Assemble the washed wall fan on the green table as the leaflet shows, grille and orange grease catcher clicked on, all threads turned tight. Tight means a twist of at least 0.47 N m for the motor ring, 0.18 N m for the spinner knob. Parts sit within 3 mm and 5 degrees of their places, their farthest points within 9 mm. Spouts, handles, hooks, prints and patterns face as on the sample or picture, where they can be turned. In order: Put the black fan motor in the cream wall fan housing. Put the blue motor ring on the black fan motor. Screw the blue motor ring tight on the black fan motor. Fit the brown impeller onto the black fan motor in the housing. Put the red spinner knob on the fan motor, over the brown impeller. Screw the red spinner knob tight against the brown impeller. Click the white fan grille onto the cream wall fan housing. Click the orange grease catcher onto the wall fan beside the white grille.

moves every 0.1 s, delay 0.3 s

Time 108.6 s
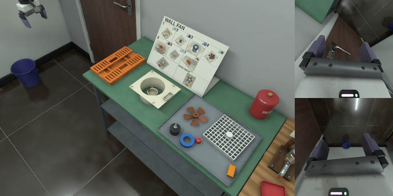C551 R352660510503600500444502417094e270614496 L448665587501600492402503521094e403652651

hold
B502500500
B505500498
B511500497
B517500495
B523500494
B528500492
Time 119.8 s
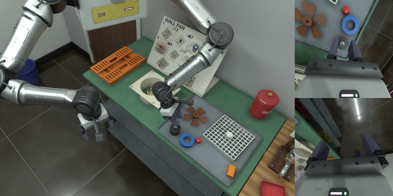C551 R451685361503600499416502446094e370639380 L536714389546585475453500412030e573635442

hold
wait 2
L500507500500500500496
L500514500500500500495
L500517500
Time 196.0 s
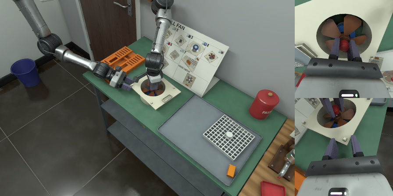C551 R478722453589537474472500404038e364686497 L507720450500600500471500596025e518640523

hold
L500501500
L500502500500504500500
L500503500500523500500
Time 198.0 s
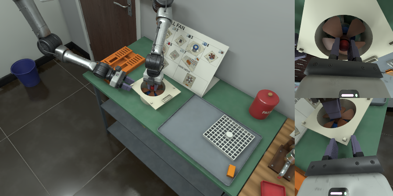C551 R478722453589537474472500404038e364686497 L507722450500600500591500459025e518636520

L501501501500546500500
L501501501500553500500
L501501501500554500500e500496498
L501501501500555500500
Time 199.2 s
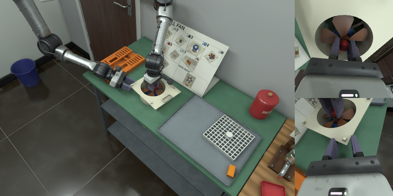C551 R478722453589537474472500404038e364687497 L507722450500600500423500436025e519632518

L500501499500508500500
L500500500500480500500
L500499500500458500500
L500499500500448500500e500501501
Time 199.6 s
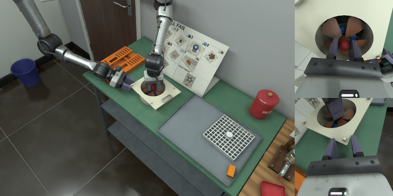C551 R478722453589537474472500404038e364687497 L507722450500600500401500489035e518631517

L500499500500446500500
L500499500500447500500
L500500501500447500500e500502500
L500500500500447500500
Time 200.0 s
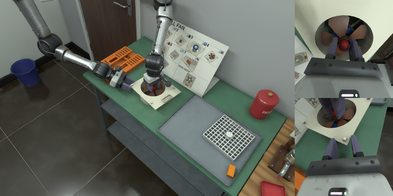C551 R478722453589537474472500404038e364687497 L507722450500600500425500434035e518632518

L500499499500446500500
L500500500500446500500
L499500501500447500500e500501501
L500499501500447500500
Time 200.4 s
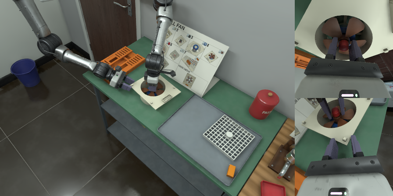C551 R478722453589537474472500404038e364686497 L507722450500600500495500400035e518633518

L500499500500446500500
L500500500500446500500
L500500500500447500500e500502501
L501499500500447500500
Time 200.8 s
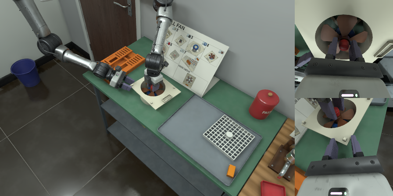C551 R478722453589537474472500404038e364686497 L507722450500600500568500427035e518634519

L501499500500447500500
L500500500500447500500e500503502
L499501500500447500500
L500500500500446500500
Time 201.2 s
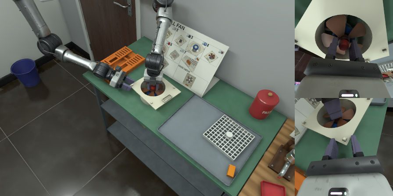C551 R478722453589537474472500404038e364686497 L507721450500600500600500507035e518636521

L500500500500446500500e499504502
L500500500500447500500
L500500500500447500500
L500500500500447500500e499504503
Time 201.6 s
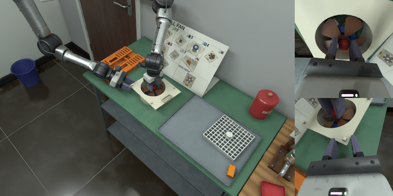C551 R478722453589537474472500404038e364687497 L507722450500600500571500570035e518638521

L500500500500447500500
L500500500500447500500
L500500500500447500484e499504503
L500500500500447500500
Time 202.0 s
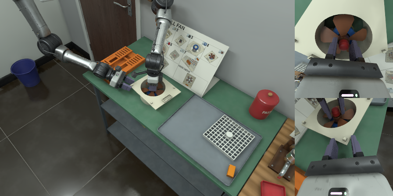C551 R478722453589537474472500404038e364686497 L507721450500600500500500600035e518639522

L500500500500450500500
L500501501500469500500
L500500500499489500500
hold
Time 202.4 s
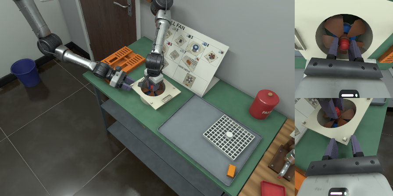C551 R478722453589537474472500404038e364686497 L507721450500600500423500564025e517643524

L500500500500500500493
L500500500500501500504
hold
hold
L500501500500522500500e501496497
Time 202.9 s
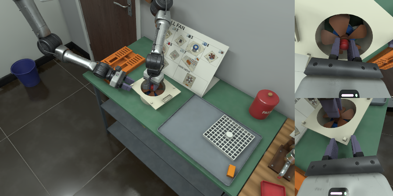C551 R478722453589537474472500404038e364686497 L507721450500600500417500556024e517643524

L500501500499544500500
L500501500499552500500
L500501500499553500500e502493497
L500501500499553500500
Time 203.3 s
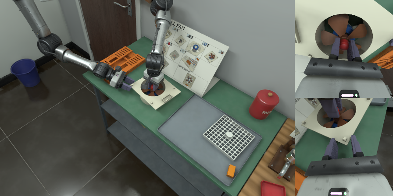C551 R478722453589537474472500404038e364686497 L507721450500600500425499566024e517642524

L499501500499553500500
L499501500499553500500
L500501500499553500500e502494498
L500501500499554500500
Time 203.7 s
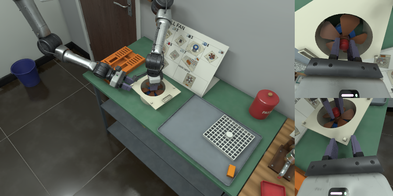C551 R478722453589537474472500404038e364686497 L507721450500600501494499600024e518640522

L500501500499554500500
L500501501500553501500
L500501501500553501500e501495498
L500501501500553501500
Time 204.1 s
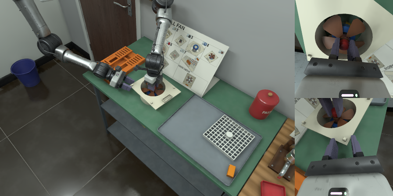C551 R478722453589537474472500404038e364686497 L507722450500600500567499574024e518638521

L500501501500553501500
L500501501500553501500
L500501501500550501500e501496497
L500501501500538501500
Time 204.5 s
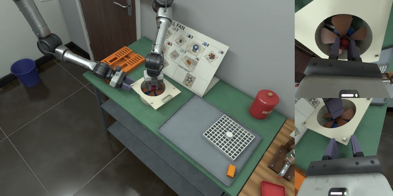C551 R478722453589537474472500404038e364686497 L507722450501600500600499494024e518636520

L500501501500525501500
L500501501500519501500
L500501501500518500500
L500501501501517500500
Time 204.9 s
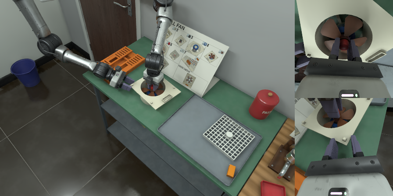C551 R478722453589537474472500404038e364687497 L507722450500600500576499435024e519634519

L500501500501520500500
L500501500500532500500
L500501501500543500500e500496497
L500501500501537500500
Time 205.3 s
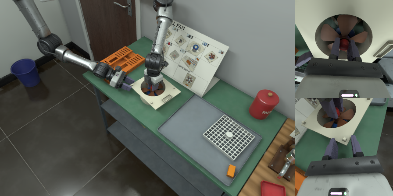C551 R478722453589537474472500404038e364687497 L507722450500600500559499419024e519634519

L500501500501525500500
L500501500500519500500
L500501500500518500500
L500501500501517500500
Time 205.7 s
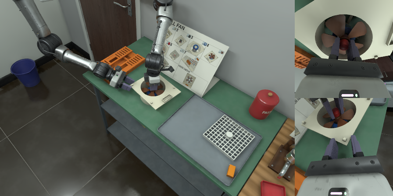C551 R478722453589537474472500404038e364686497 L507722450500600500511500401024e519633519

L500501500500520500500
L500501500500532500500
L500501500500545500500e500496497
L500501500500552500500
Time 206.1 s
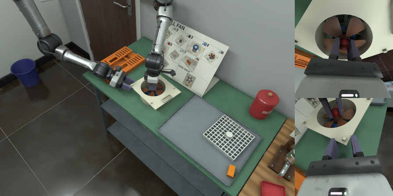C551 R478722453589537474472500404038e364686497 L507722450500600500484500401024e519633519

L500501500500553500510
L500501500500553500500
L500501500500550500500e499497497
L499501500500532500500
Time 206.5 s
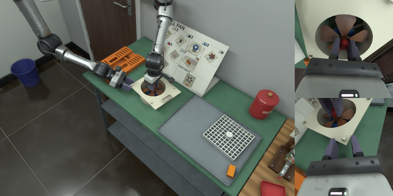C551 R478722453589537474472500404038e364687497 L507722450500600500430500428024e519632518

L499500499500508500500
L500500500500479500500
L500500500500457500500
L500500500500449500500e500501501
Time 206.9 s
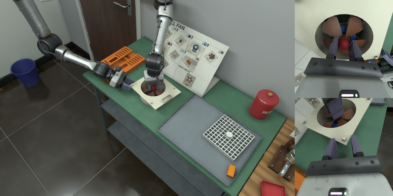C551 R478722453589537474472500404038e364686497 L507722450500600500401500486034e519631517

L500499499500447500500
L500499499500446500500
L500500500500447500500
L500500501500447500500e501501502
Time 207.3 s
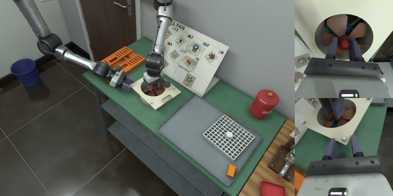C551 R478722453589537474472500404038e364686497 L507722450500600500420500440034e519632518

L500500500501447500500
L500500500501447500500
L500501500500447500500
L500500500500446500500e500501501
